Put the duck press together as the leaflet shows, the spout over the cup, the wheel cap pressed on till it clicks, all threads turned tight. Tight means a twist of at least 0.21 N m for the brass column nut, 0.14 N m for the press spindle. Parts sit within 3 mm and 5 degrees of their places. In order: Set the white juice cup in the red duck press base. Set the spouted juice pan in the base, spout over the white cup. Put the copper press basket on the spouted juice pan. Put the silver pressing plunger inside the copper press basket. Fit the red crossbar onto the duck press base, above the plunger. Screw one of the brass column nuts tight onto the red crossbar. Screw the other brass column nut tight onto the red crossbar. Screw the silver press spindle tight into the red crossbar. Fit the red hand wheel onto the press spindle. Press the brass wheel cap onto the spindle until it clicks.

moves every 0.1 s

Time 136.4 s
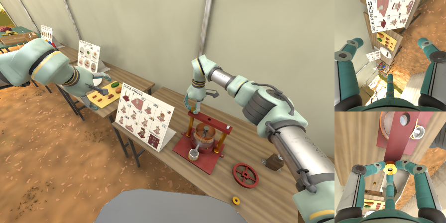C544 R535618376500600500416500446025t500479646i519510645m483509646e569560313 L426572355489575566514566427130t500574647i563464647m437464647e370537285 E506544

R502499496499570500500
R502500496500570500500
R502500496500570500500e496501501
R501500496500570500500
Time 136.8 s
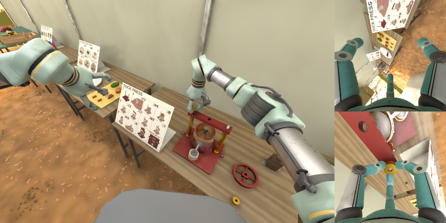C544 R535617376500600500403500525025t500480646i518510645m482509646e568561313 L426572355489575566514567427130t500574647i563464647m437464647e370537285 E506544

R501499496500571501500e497498501
R501499496500571501500
R501500496500566501500t500511495i488492494m512493494
R500500496499546500500t500504498i496497498m504497498
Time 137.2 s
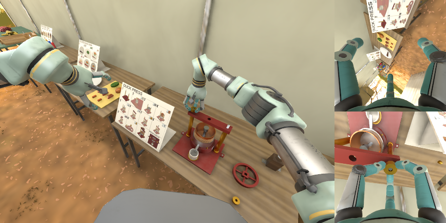C544 R535617376500600500452500588025t500480646i519510645m482510646e569561313 L426571355489575566514567427130t500574647i563464647m437464647e370537285 E506544

Rt500499500i501500500m499500500
Rt500497500i502501500m498500500
Rt500496500i503501500m498501500
Rt500495500i503502500m498501500
